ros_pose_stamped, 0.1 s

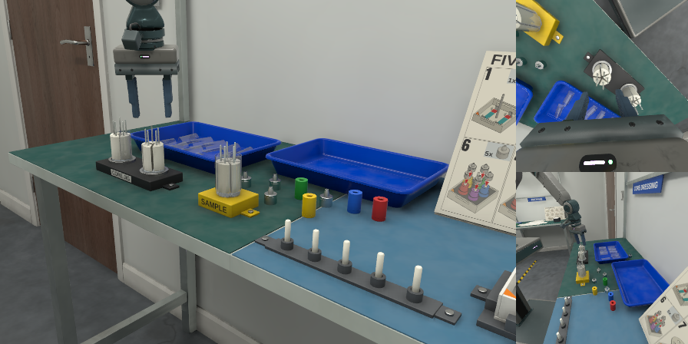R 519 147 141, 7 8 -99, -86 50 -2, 50. Base. Camera 210 -678 304, 53 79 -31, 83 -56 2
pose: {position: {x: 0.5191, y: 0.1466, z: 0.1406}, orientation: {x: -0.499, y: 0.865, z: 0.019, w: 0.049}}
gripper: {position: 0.0500}
base: {forward: 0.0000, left: 0.0000, turn_left: 0.000}

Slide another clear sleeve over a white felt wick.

pose: {position: {x: 0.5500, y: 0.1676, z: 0.1442}, orientation: {x: -0.646, y: 0.752, z: 0.012, w: 0.130}}
gripper: {position: 0.0328}
base: {forward: 0.0001, left: 0.0000, turn_left: 0.000}
